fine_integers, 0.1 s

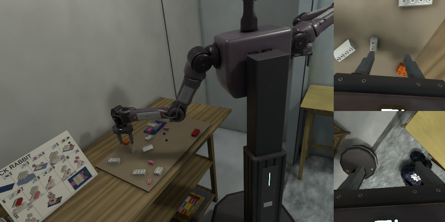R 369 -490 299, 0 0 -100, 0 -100 0, 110. L 275 675 78, 0 0 -100, 41 91 0, 63. Base. Camera -957 487 864, 89 -6 -46, -15 -98 -15
36888,-48992,29927,-31395,27,33,11000,27466,67537,7756,6656,30688,-39,6265,0,0,0

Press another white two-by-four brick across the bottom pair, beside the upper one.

36888,-48976,29929,-31403,27,50,11000,23621,71256,7096,5712,30855,84,6265,-3,-4,1
